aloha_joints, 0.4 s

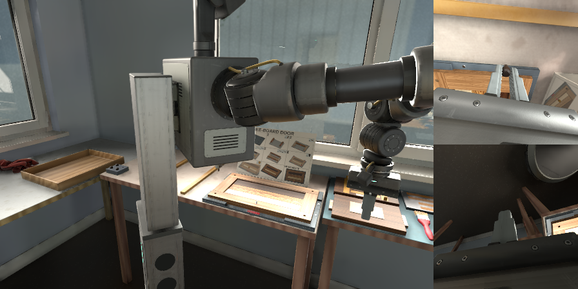R joints 110 53 -126 133 -68 -4 -51, 381 -344 212, 0 0 -100, -59 81 0, 0. L joints 76 69 -118 139 -64 -33 97, 252 385 93, 0 0 -100, 84 55 0, 15. Torso joints 816. Base. Camera -207 -756 593, 35 89 -30, 93 -36 0
[1.335, 1.202, -2.067, 2.423, -1.119, -0.580, 1.687, 0.13, 1.919, 0.929, -2.194, 2.322, -1.179, -0.074, -0.891, 0.00, 0.816, 0.000, 0.000, 0.000]

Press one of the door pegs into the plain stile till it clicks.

[1.412, 0.879, -2.030, 2.276, -1.175, -0.443, 1.885, 0.00, 1.919, 0.930, -2.194, 2.321, -1.179, -0.072, -0.893, 0.00, 0.815, 0.000, 0.000, 0.000]
